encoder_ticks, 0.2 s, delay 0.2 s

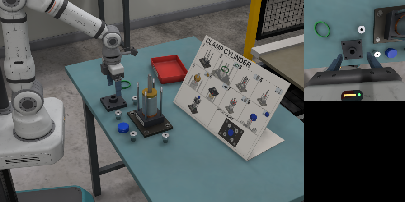R joints -6 -4 131 0 52 -12, 389 34 84, 1 0 -100, 31 -95 0, 76. Torso joints 390. Camera 336 -1386 1027, 12 81 -58, 99 -14 0
1982,2007,3539,2049,2643,1907,76,390

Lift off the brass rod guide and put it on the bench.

2048,1994,3381,2048,2816,1841,75,390
